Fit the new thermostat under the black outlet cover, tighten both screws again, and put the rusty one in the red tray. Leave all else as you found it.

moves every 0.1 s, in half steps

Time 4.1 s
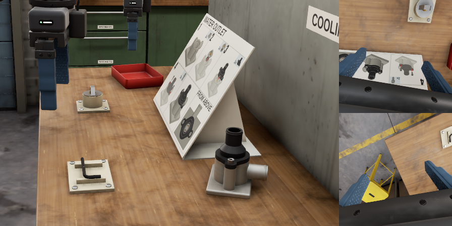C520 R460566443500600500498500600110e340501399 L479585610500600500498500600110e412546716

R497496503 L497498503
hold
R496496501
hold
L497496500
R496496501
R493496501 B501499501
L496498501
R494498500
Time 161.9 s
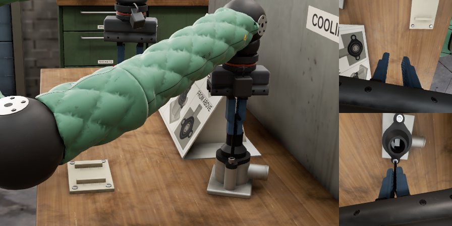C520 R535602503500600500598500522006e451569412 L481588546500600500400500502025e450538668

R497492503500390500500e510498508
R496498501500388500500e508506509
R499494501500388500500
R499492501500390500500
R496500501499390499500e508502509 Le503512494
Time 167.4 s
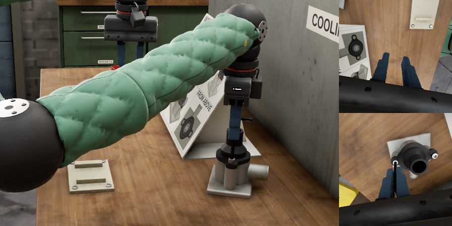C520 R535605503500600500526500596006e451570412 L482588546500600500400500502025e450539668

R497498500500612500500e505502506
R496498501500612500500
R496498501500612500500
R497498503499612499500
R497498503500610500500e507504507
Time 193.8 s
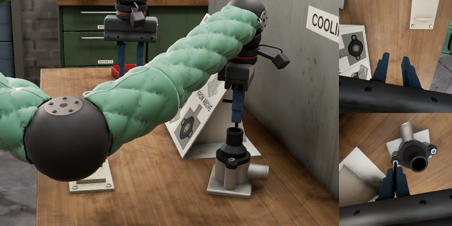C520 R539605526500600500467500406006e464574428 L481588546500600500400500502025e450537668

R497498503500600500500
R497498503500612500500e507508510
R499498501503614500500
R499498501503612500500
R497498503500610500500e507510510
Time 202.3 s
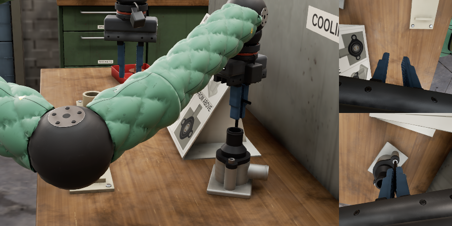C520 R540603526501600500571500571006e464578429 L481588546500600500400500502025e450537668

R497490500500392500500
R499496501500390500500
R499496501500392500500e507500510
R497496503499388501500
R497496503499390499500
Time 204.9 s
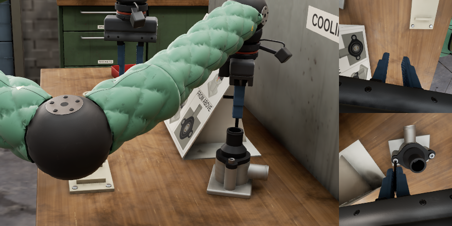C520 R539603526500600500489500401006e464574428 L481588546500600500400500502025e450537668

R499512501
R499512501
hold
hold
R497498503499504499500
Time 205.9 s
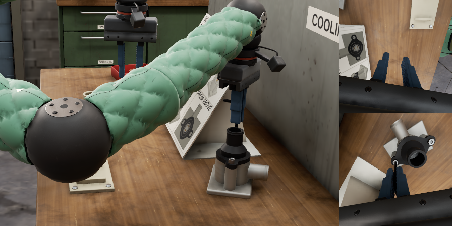C520 R539605526500600499442500419006e464575428 L481588546500600500400500502025e450538668

R499498501501614499500
R499498501501612499500e504508507
R499498501500610500500
R499498501500614500500
R499498501500612500500e505510509
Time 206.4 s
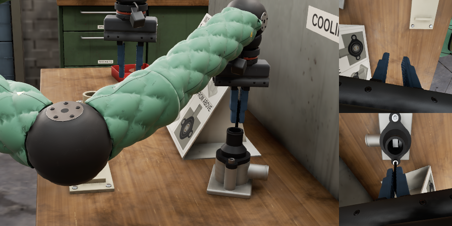C520 R540605526500600500400500508006e464576428 L481588546500600500400500502025e450537668

R499498501500612500500
R499498501500610500500
R499498501501612499500e505508509
R497498500501614499500
R497498500501612499500
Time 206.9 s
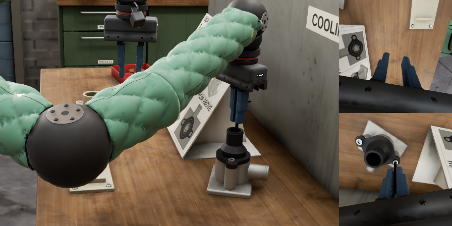C520 R540605526500600500454500589006e464577428 L481588546500600500400500502025e450537668

R497498500500612500500
R499498501500612500500e505508509
R497498503500612500500
R496498501500610500500
R496498501500612500500
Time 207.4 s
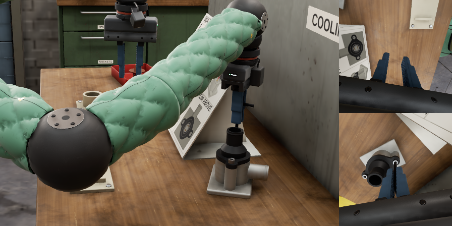C520 R540605526500600500551500586006e464579429 L481588546500600500400500502025e450537668

R496498501501608499500e504510507
R496498501500586500500
R496496501500560500500
R497490503500532500500
R499482501501500501500
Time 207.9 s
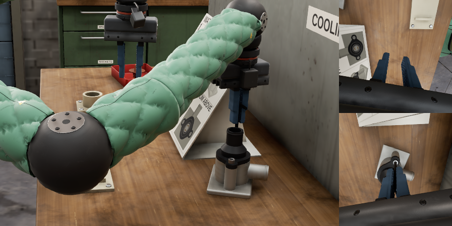C520 R540605526500600499594500535006e464580429 L481589546500600500400500502025e450537668

R499478501500452500500
R496484501501412499500e504492504
R496490501500392500500
R499492501500390500500
R500494503500388500500
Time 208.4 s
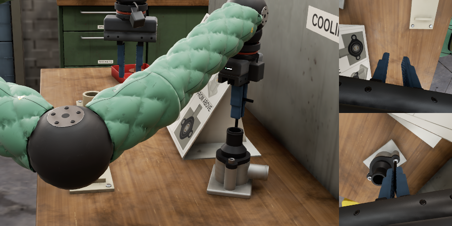C520 R540602526500600500547500588006e464578429 L481588546500600500400500502025e450537668

R499496501500388500500e505496506
R496496501499390499500
R496494501499390499500
R497494503500390500500
R497496503500388500500e507500510
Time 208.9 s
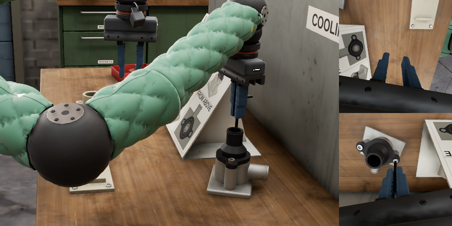C520 R539602526500600500451500587006e464577429 L481588546500600500400500502025e450537668

R499498501500388500500
R499496501499388499500
R497496503499390499500e507500510
R497494503499388499500
R496494501500388500500
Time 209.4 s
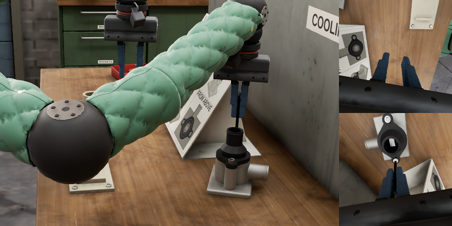C520 R540602526501600500400501505006e464575428 L481588546500600500400500502025e450537668

R496498501500388500500e504498504
R499496501500392500500
R499496501499390499500
R496496501499388499500
R496496501500394500500
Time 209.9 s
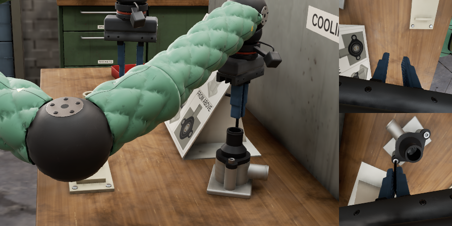C520 R540602526501600500443500418006e464575428 L481588546500600500400500502025e450537668

R496496501500412500500e507502510
R497496503500434500500
R497496503500464500500
hold
hold
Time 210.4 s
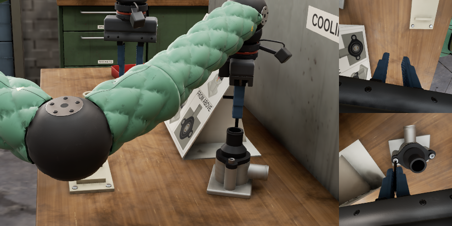C520 R539602526500600500490500401006e464574428 L481589546500600500400500502025e450537668

R497496500
R497502500
R497508500
R497512503
R497510503
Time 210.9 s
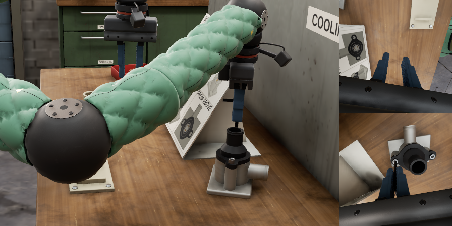C520 R539604526500600500489500401006e464575428 L481588546500600500400500502025e450537668

R499506501
hold
hold
R497498503499522499500
R497498503499548499500e505500506
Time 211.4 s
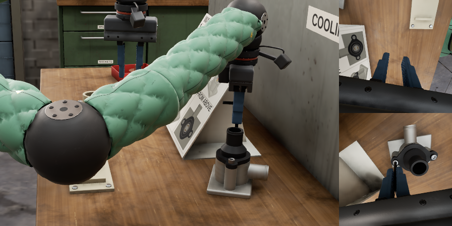C520 R539605526500600500484500401006e464576428 L481588546500600500400500502025e450537668

R497498503500578500500
R499498501500598500500
R499498501500612500500
R499498501500616500500
R499498501500614500500e504506507
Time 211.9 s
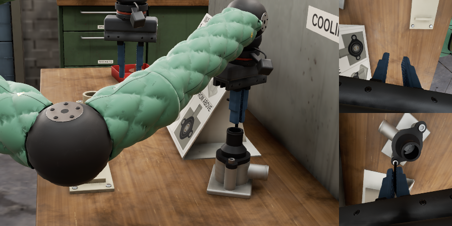C520 R540606526500600500414500448006e464577428 L481588546500600500400500502025e450537668

R499498501500616500500
R499498501500616500500
R499498501499614499500
R499498501499600499500e505508509
R497498500500576500500
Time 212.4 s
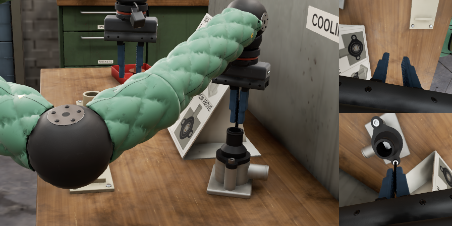C520 R540606526500600499411500545006e464577429 L481588546500600500400500502025e450537668

R497494500501550499500
R497486500
R496480501500482500500
R497478503500436500500
R497484503499406499500e507492507
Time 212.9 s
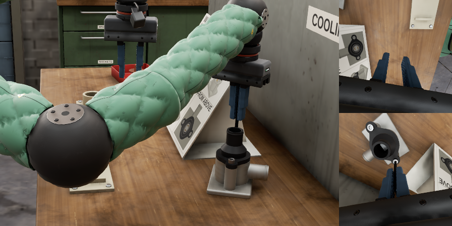C520 R540603526500600500411500546006e464577429 L481588546500600500400500502025e450537668

R499492501499396499500
R497494500499392499500
R496496501499392501500
R496496501500396500500e507500510
R497496503500394500500
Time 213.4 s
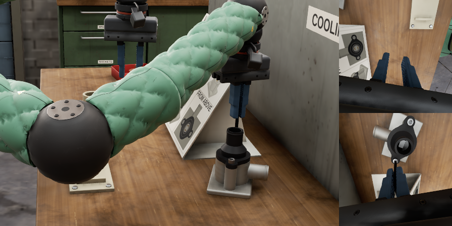C520 R539602526500600500411500454006e464575428 L481588546500600500400500502025e450537668

R497496503500394500500
R496498501500394500500e504500504
R497496500500404500500
R497494500499420499500
R497494503499446499500
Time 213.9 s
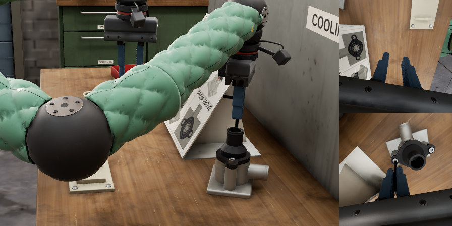C520 R539602526500600500479500402006e464574428 L481588546500600500400500502025e450538668

R497496503500476500500
hold
hold
R499502501500500500500
R499508501
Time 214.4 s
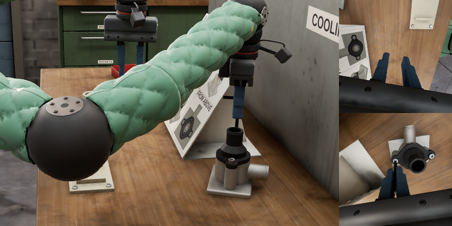C520 R539603526500600500490500401006e464574428 L481588546500600500400500502025e450538668

R497512503
R496512501
hold
R499502501
hold
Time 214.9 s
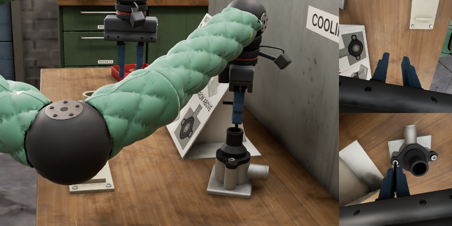C520 R539606526500600500490500401006e464576428 L481588546500600500400500502025e450538668

hold
R497500503500522500500
R497502503500548500500
R497502503500570500500
R497504503500582500500
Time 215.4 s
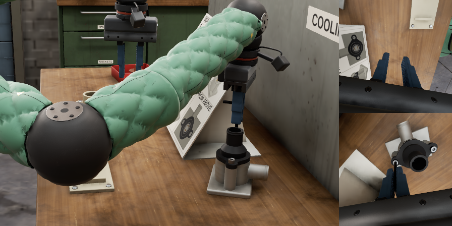C520 R539606526500600500461500408006e464576428 L481588546500600500400500502025e450538668

R497504503500586500500e505510509
R499506501500586500500
R499506501500586500500
R499508501500582500500e505510509
R499508501500568500500e504508507
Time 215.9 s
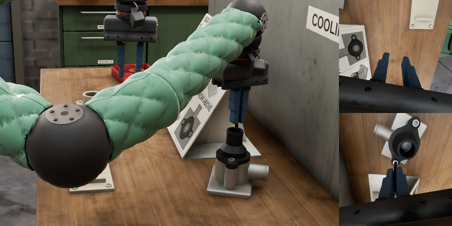C520 R540606526500600500408500460006e464577428 L481588546500600500400500502025e450538668

R499508501500556500500e504510507
R499508501500548500500e505510509
R499508501500546500500e505510509
R499508501500546500500e504512507
R499508501500546500500e504512507
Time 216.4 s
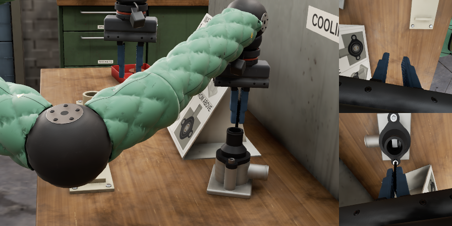C520 R540606526500600500400500505006e464577429 L481588546500600500400500502025e450538668

R497508500500546500500e504512507
R497508500500546500500e504510507
R499508501500546500500e504510507
R499508501500548500500e504510507
R497508503500548500500
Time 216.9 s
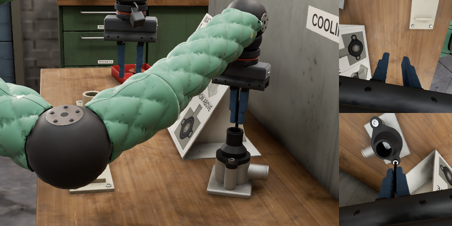C520 R540606526500600500410500544006e464578428 L481588546500600500400500502025e450538668

R496508501500546500500
R496506501499536501500
R499496501500488500500
hold
hold
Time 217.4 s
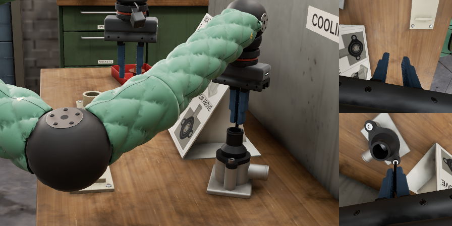C520 R540606526501600501415500553006e464578428 L482589546500600500400500502025e450538668

R496496501
hold
R496496501500498500500
R497496503499488501500
R499494501497484503500
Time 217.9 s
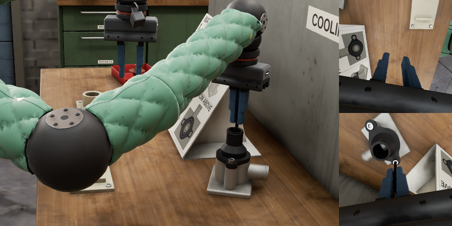C520 R540606526501600500414500550006e464578428 L481588546500600500400500502025e450538668

R499488501
R499484501
R496482501
R496482501
hold
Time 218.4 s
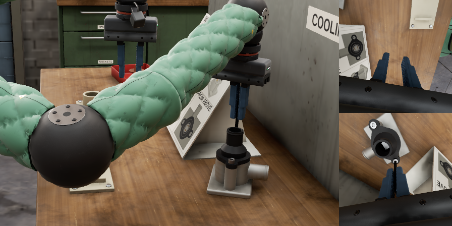C520 R540603526500600500412500547006e465577429 L481588546500600500400500502025e450538668

R499494501
hold
hold
R497466503500512500500
R494438500501528499500e506462503
